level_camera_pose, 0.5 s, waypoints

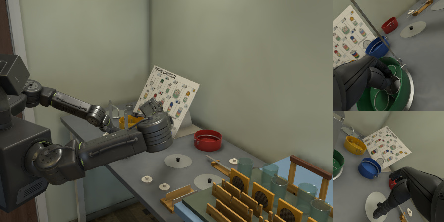R -14 661 1384, 7 98 19, 34 -21 92, 81, tips 13 -10 103, 18 89 104, 3 90 105, -11 90 102, -24 88 86. L -198 785 1463, 7 99 -8, -81 1 -59, 0, tips 13 -35 104, 19 -44 105, 5 -42 105, -8 -35 47, -18 -35 43. Base. Camera 820, 1 38 93, 100 -2 0
R496665596507598519534479592081t500500500i500500500m500500500r500500500l500500500 L451696616507599492419501441000t500500500i500500500m500500500r500500500l500500500 B500500500

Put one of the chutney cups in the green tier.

L451697616512599496419507441000t500486494i499508497m500507496r499499500
